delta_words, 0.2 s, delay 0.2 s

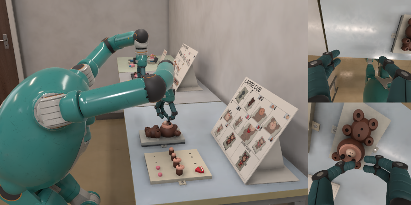R 46 512 1268, 0 100 1, -60 -1 80, 17, tips 0 -18 130, 12 17 131, -12 15 130. L -66 402 1488, 0 100 0, 14 0 -99, 94, tips 0 56 146, 12 -55 147, -12 -55 147. Base. Camera 596, -1 32 95, 100 2 0

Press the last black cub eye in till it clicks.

R left 1 down 19 open 1t500501500i500499499m500502500 L right 0 open 1t500501500i500500500m500500500 B500500500
